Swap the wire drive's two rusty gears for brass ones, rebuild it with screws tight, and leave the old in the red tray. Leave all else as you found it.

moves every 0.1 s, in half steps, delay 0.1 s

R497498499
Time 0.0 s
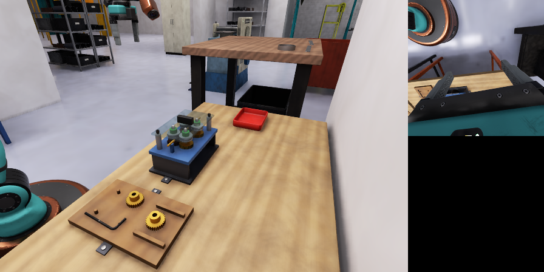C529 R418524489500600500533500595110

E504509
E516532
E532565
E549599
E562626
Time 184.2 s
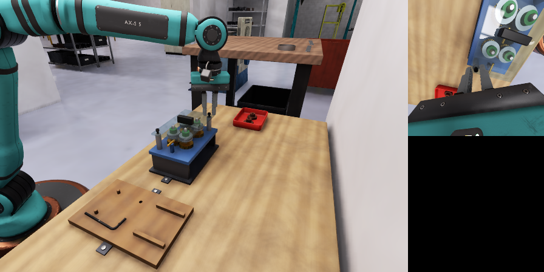C529 R501568410500600500402500481018

R496496499500344500500
R497496498500344500500
R498498499500350500500
R499498498500388500500
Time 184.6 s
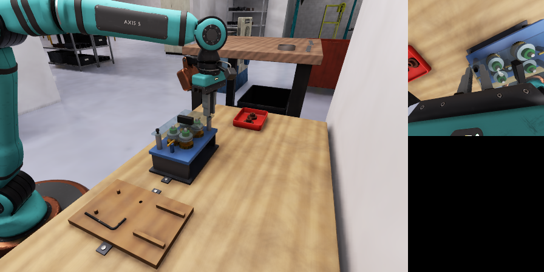C529 R501568410500600500448500415018

hold
hold
R498496498500492500482
hold
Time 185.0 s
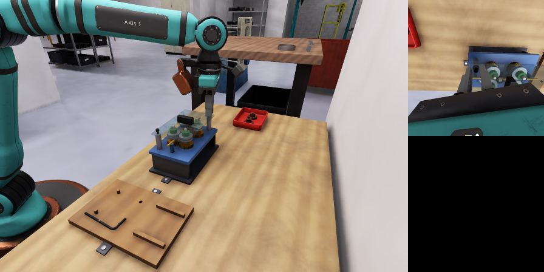C529 R501568410500600500484500401017

hold
hold
R498496498500508500500
R498496498500546500500
R498496498500592500500
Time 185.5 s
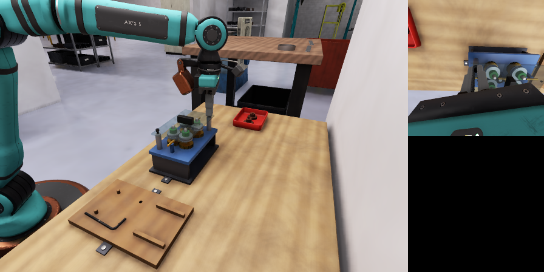C529 R501568410500600500479500402008

R498498498500628500500
R497498499500646500500
R497498499500652500500
R497496500500656500500
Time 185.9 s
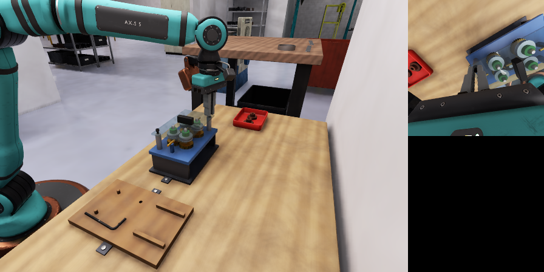C529 R501568410500600500427500432008

R497496500500656500500
R498498499500658500500
R498498500500658500500
R498498500500658500500
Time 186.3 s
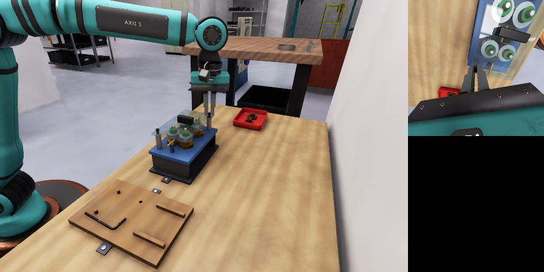C529 R501568410499600500402499518008

R498498500500656500500
R498496501499656498500
R499498498499656498500
R499498499499658499500
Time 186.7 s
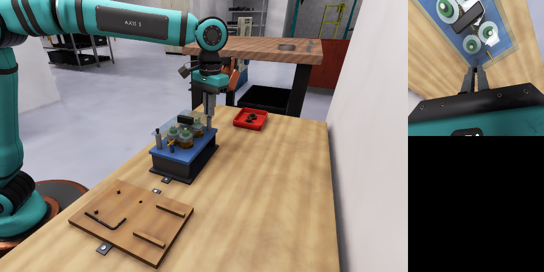C529 R501568410499600500439499579008

R498498499501658498500
R498498499501658498500
R500498500500656498500
R500496498500656500500
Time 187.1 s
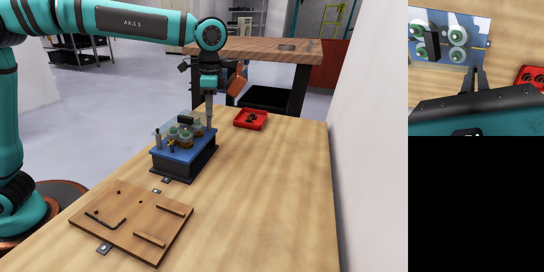C529 R501568410500600501518499598008

R499498498500656500500
R499498498500658500500
R499498498499658498500
R498498499499658502500
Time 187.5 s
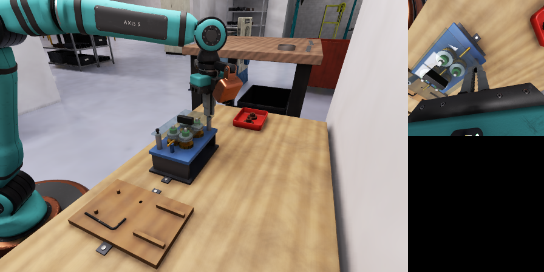C529 R501568410500600501590499544008

R499498497499656502500
R499498498500656500500
R498498498500656500500
R498498498500658500500
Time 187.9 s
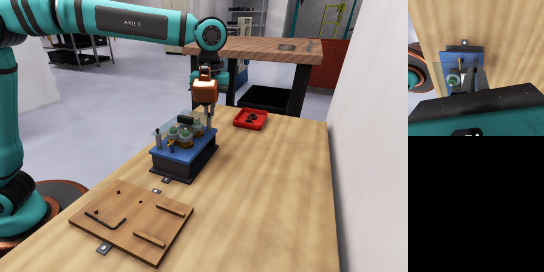C529 R501568410500600500596500473008

R497498499500658500500
R498498497500650500500
R497498497500610500500
R497496498500566500500
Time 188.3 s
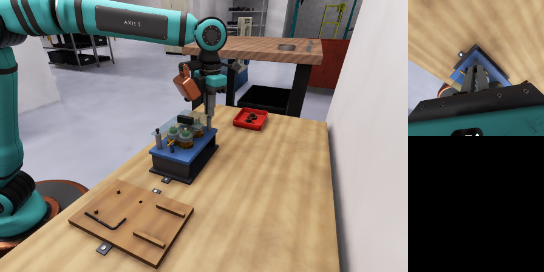C529 R501568410500600500546500411008

hold
hold
hold
hold
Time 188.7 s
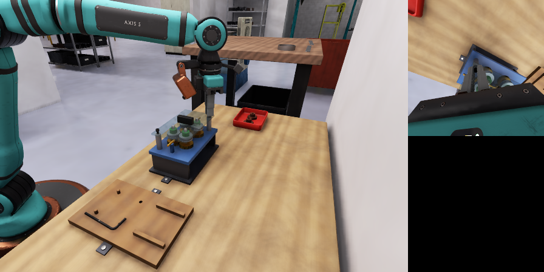C529 R501568410500600500528500404008

R496496499500498500510
hold
hold
R498498499
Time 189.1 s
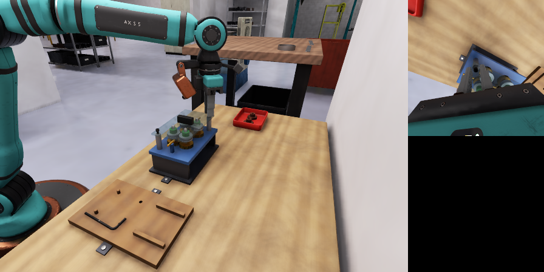C529 R501568410500600500528500404018

R498498499500492500500
R498498499500454500500
R498496499500410500500
R498496499500372500500
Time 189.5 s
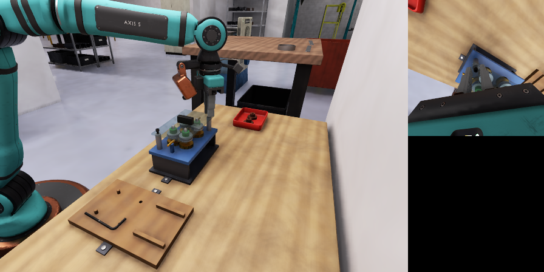C529 R501568410500600500538500408018

R498496499500352500500
R498498499500346500500
R499498499500344500500
R497498499500344500500
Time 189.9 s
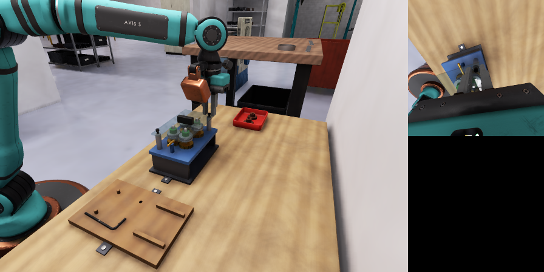C529 R501568410500600500591500459018

R497496499500342500500
R496496498500342498500
R496496498500342498500
R496496499501344498500
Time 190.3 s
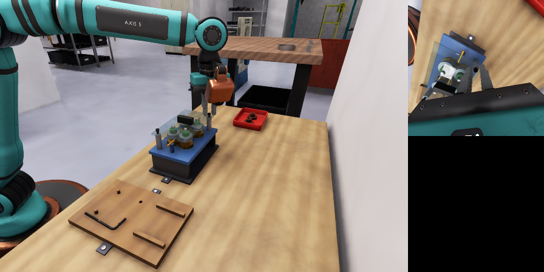C529 R501568410500600500587500550018

R498496499500344500500
R499498499500344500500
R499498498500342500500
R497498499500342500500
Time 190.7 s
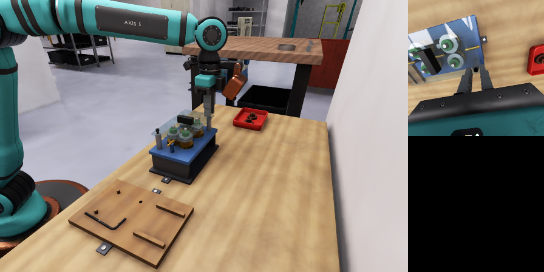C529 R501568410500600500522500598018

R498496498502342500500
R498496500502344500500
R498496500502344500500
R496498498500344500500
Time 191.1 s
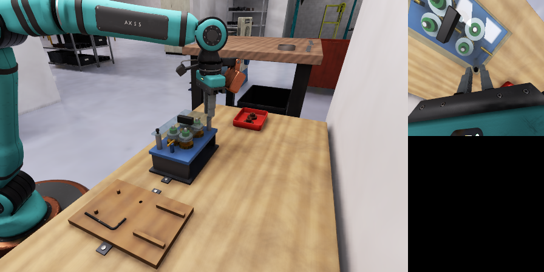C529 R501568410500600500442500582018

R497498498500344500500
R496498498500342500500
R497496499500342500500
R497496499500342500500
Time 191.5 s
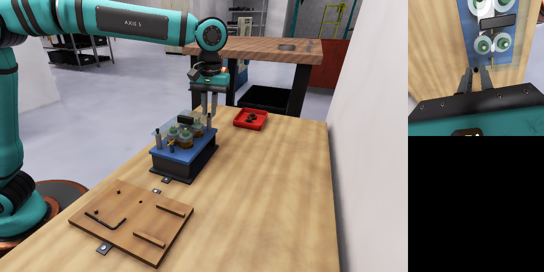C529 R501568410500600500403500522018

R498496498500344500500
R498496498500344500500
R498498499500344500500
R498498499500342500500
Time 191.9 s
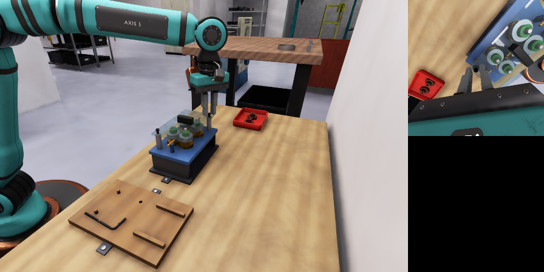C529 R501568410500600500418500443018

R498498499500350500500
R497496500500388500500
R497496499
hold
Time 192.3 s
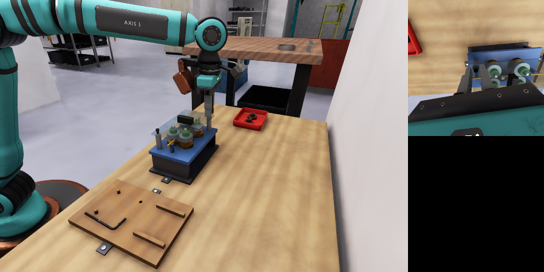C529 R501568410500600500477500403018

R498496498500492500482
hold
R498498498
hold
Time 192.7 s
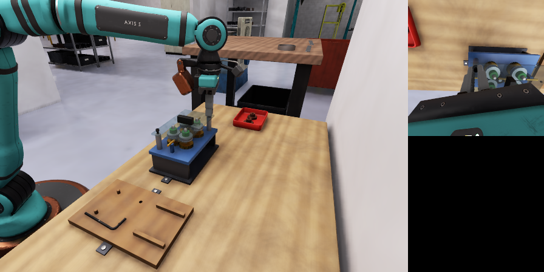C529 R501568410500600500484500401009

R498498498500508500500
R498498498500546500500
R498498498500592500500
R498498498500628500500
R497498499500646500500
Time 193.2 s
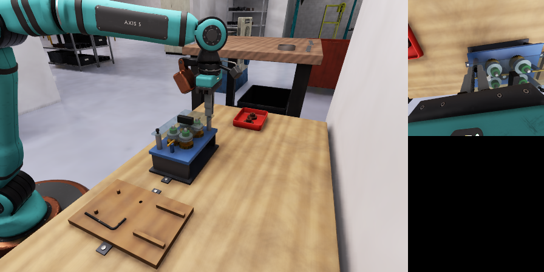C529 R501568410500600500450500413009

R497498499500654500500
R499498498500656500500
R498498499500656500500
R498498499500656500500
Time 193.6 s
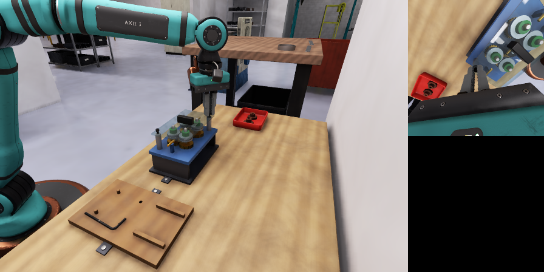C529 R501568410499600500406499467009

R498498500500656500500
R498498500500658498500
R498498498500658498500
R497498499499658498500
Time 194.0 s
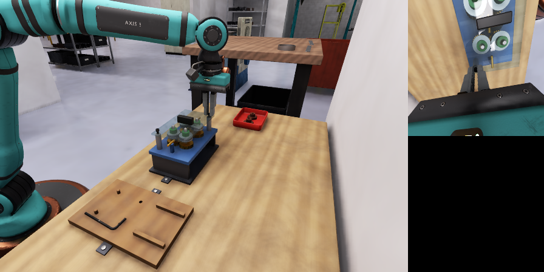C529 R501568410499600500412499547009

R499498498499656498500
R499498499500656500500
R498498499500656500500
R498498499500658500500
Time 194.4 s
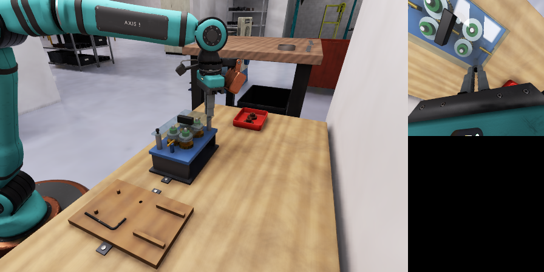C529 R501568410500600501486499599009

R498498498498658500500
R498498498498658500500
R498498499498656501500
R499498498500656500500
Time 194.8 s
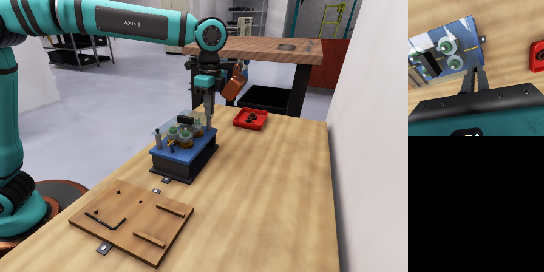C529 R501568410500600500564500577009

R499498498500656500500
R498498499500658500500
R498498499498658499500
R498498500498658500500
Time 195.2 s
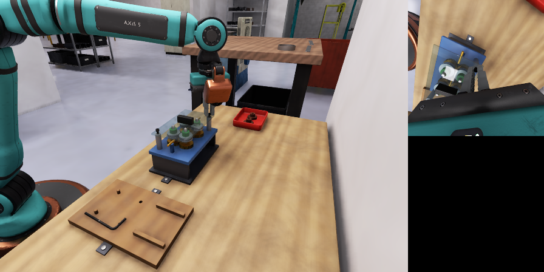C529 R501568410500600500599500514009

R498498498500656500500
R498498498500656500500
R497498499500656500500
R499498498500650500500
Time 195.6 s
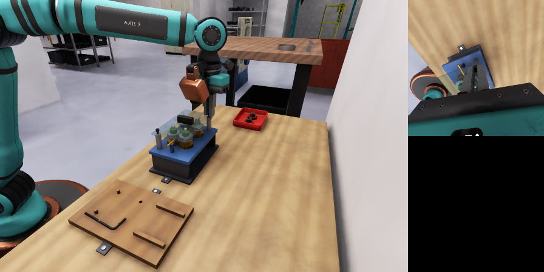C529 R501568410500600500577500436009

R499498499500612500500
hold
hold
hold
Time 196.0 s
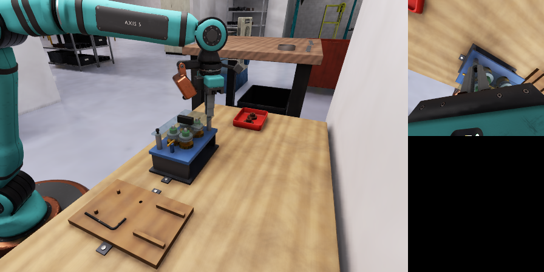C529 R501568410500600499530499405009

hold
hold
R498498499500500500510
hold
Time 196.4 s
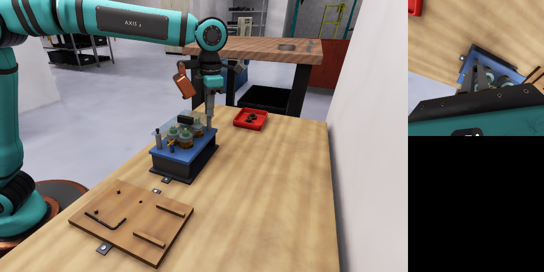C529 R501568410500600499528499404010

hold
hold
R496496499501492498500
R496496499501454498500
R497496497500408500500
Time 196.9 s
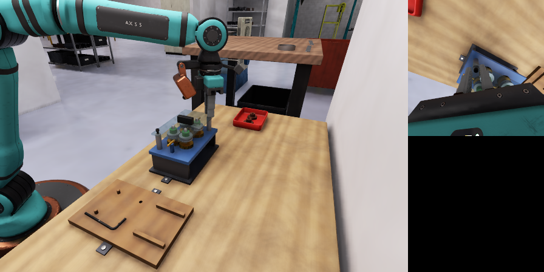C529 R501568410500600499530499405019

R499496497500370500500
R498498499500352500500
R498498499500346500500
R497496500500344500500
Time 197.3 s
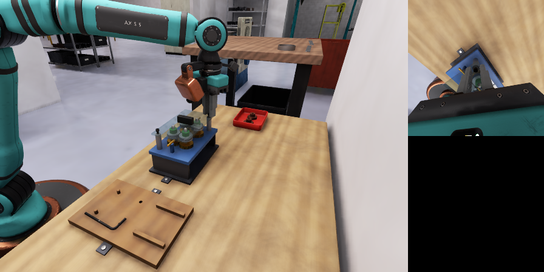C529 R501568410500600499575500433019

R497496499500344500500
R497496499500344500500
R498498498500344500500
R498496500500342500500
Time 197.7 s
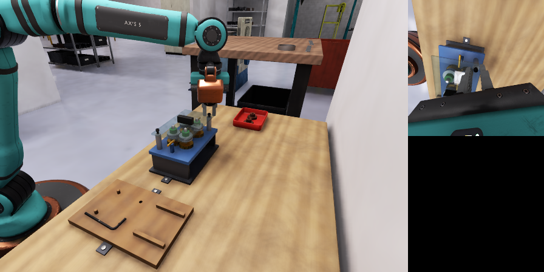C529 R501568410500600500599500510019

R498498499500342500500
R498496499501342498500
R497496500501344499500
R497496500502344499500
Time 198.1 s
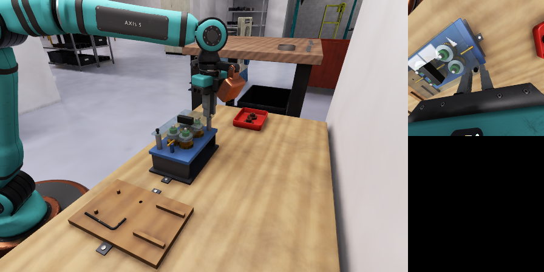C529 R501568410500600500559500581019

R497496499500344500500
R498498498500342500500
R498498498500342500500
R496498497500342500500
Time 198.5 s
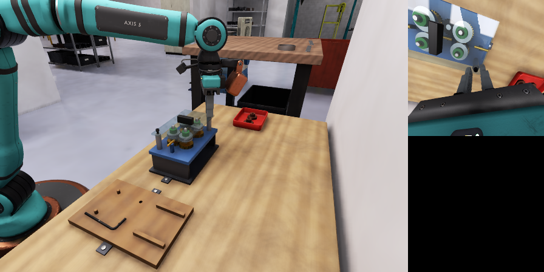C529 R501568410500600500480500598019

R496496498500344500500
R497496498500344500500
R497496500501344501500
R497498499501342502500
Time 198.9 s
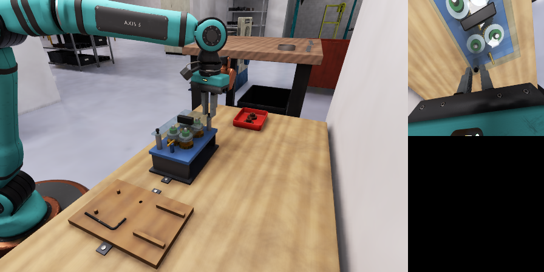C529 R501568410500600500414500551019

R497498499500342500500
R498498498500342500500
R498496498500344500500
R498496499500344500500
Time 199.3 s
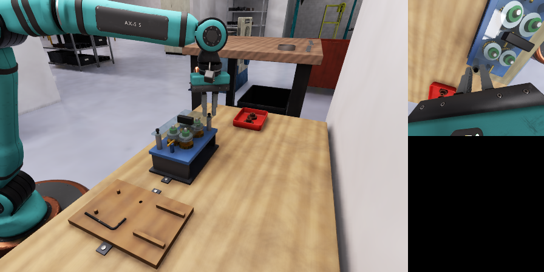C529 R501568410500600500404500471019

R498498499500344500500
R498496499500350500500
R497496500500388500500
hold
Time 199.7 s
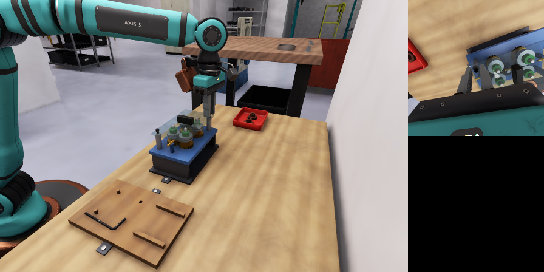C529 R501568410500600500465500406019

hold
R498498498500492500481
hold
hold
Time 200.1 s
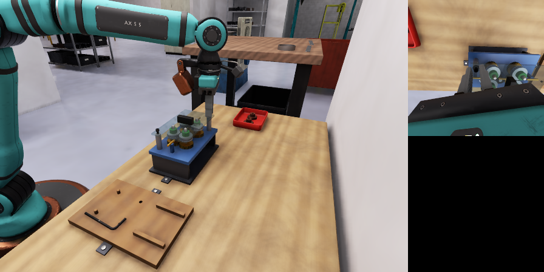C529 R501568410500600500484500401009

hold
R498498498500508500500
R498498498500546500500
R498498498500590500500
R498498498500628500500
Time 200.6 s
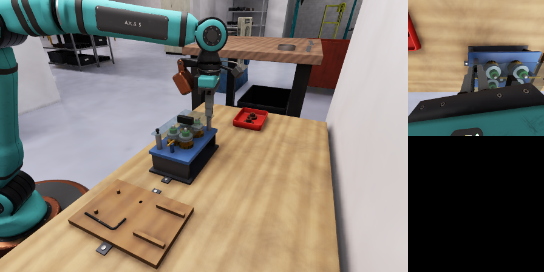C529 R501568410500600500474500403009

R497498499500646500500
R497498499500654500500
R499498498500656500500
R498498499500658500500
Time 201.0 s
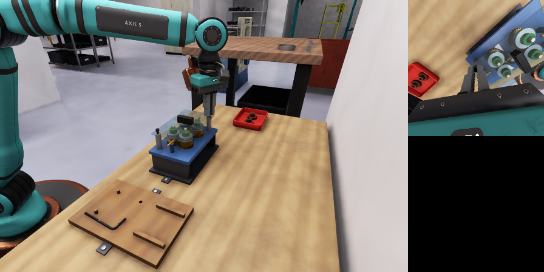C529 R501568410500600500415500448009

R498498499500658500500
R498498500500656500500
R498498498500656500500
R498498498500656498500
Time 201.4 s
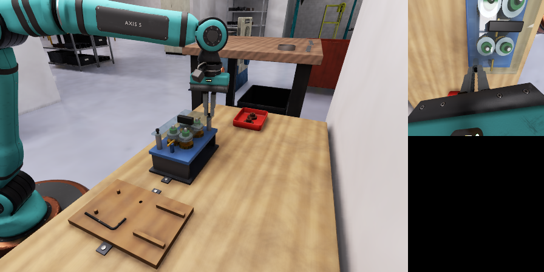C529 R501568410499600500404499528009

R497498499499658498500
R499498498499658498500
R499498499500658500500
R498498499500656500500
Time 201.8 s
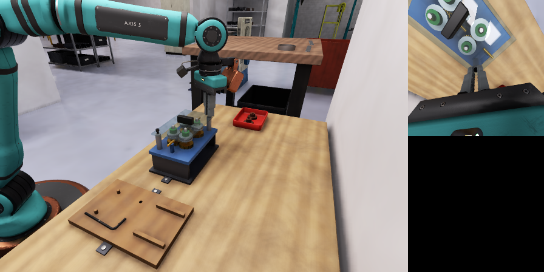C529 R501568410500600501457499590009

R498498499500656500500
R498498500500656500500
R498498498500658500500
R498498499500658500500
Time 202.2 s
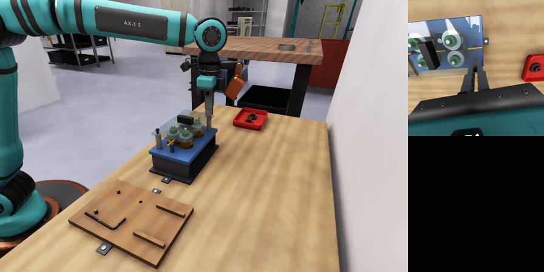C529 R501568410500600501537499593009

R499498498500658500500
R499498498498656501500
R498498499499656502500
R498498499500656500500
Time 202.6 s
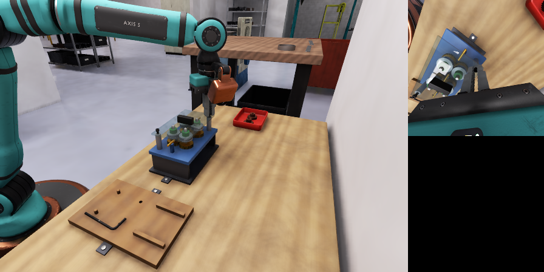C529 R501568410500600500594500534009

R498498500500658500500
R498498498500658500500
R498498498500658500500
R497498499500656500500
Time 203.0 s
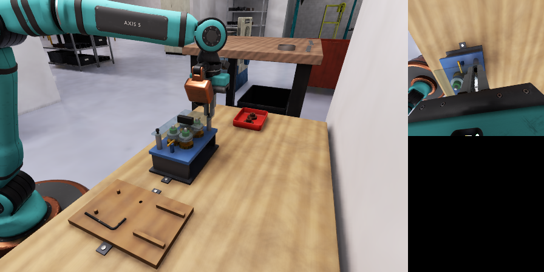C529 R501568410500600500589500453009

R499498498500648500500
R499498499500610500500
R498498499500566500500
hold
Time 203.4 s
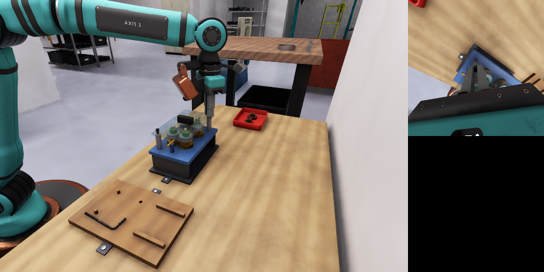C529 R501569410500600500535500406009

hold
hold
hold
R498498499500500500511
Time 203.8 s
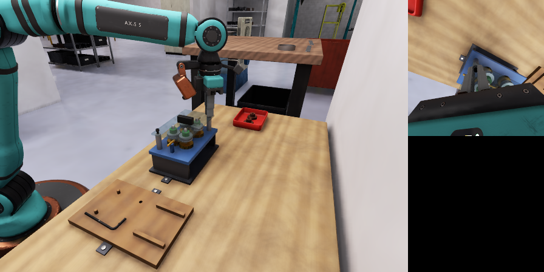C529 R501569410500600500528500404009

hold
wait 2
R496494499
R497482497
R497468497
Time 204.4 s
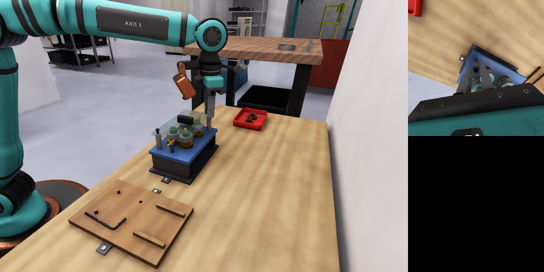C529 R501569410500600500528500404020

R497452497500494500500
R495446496500484500500
R488452490500452500500
R480460485500416500503
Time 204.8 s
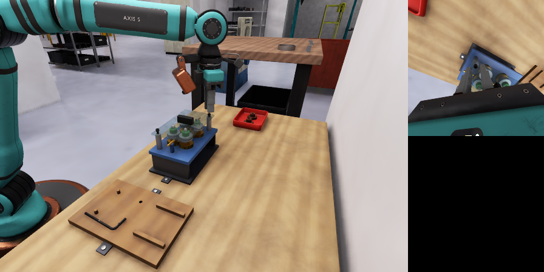C529 R501562410500600499532500405020

R472474479500384500500
R467482476500370500500
R466488475500364500500
R467490474500362500500
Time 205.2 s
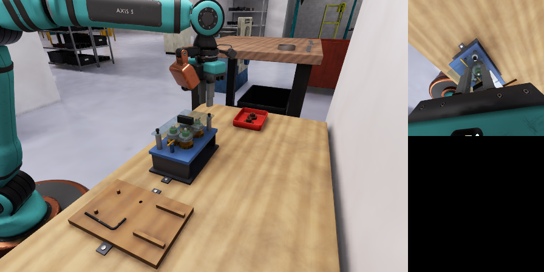C529 R497558407500600500579500438023

R466492474500360500500
R468496474500360500500
R466496474500360500500
R468496475500360498500
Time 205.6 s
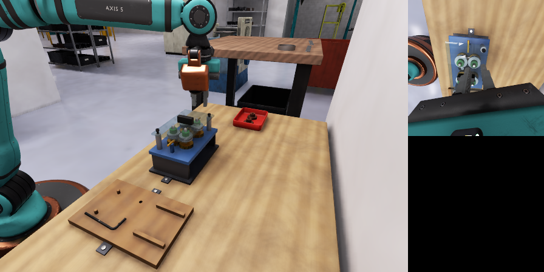C529 R493558404500600500600500498023

R466498474500360500500
R467498475500360500500
R466496475500360500500
R466496475500360500500
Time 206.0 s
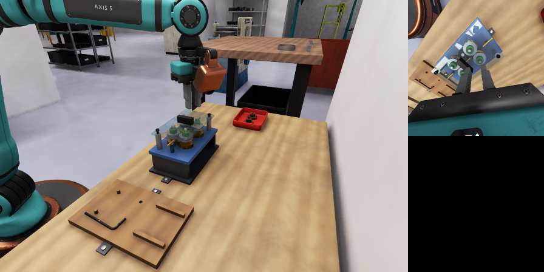C529 R488558400500600500575500566023

R468496475502360499500
R467496474500360500500
R465498475500360500500
R467498473500360500500
